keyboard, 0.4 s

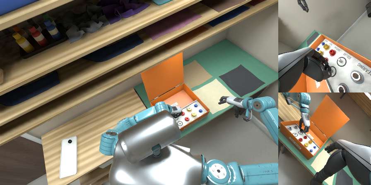R 396 915 428, 0 100 0, -55 0 83, 96, tips 15 -12 123, 21 106 124, 4 106 125. L 98 1081 479, -1 100 0, -92 -1 -40, 20, tips 15 -29 124, 22 -64 125, 4 -63 125. Base. Camera 1178, -13 83 55, 99 16 0

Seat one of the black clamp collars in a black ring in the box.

L> f2 x15
